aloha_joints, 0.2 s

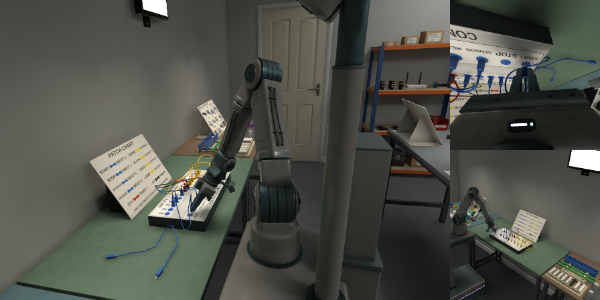R joints 77 26 33 140 -103 -21 35, 398 -184 86, 54 23 -81, -39 92 0, 11. Torso joints 522. Base. Camera -13 678 639, 28 -90 -32, -96 -28 -5
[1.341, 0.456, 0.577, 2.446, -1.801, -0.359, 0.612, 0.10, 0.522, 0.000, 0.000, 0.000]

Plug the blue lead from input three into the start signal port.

[1.308, 0.470, 0.604, 2.437, -1.745, -0.325, 0.600, 0.00, 0.522, 0.000, 0.000, 0.000]
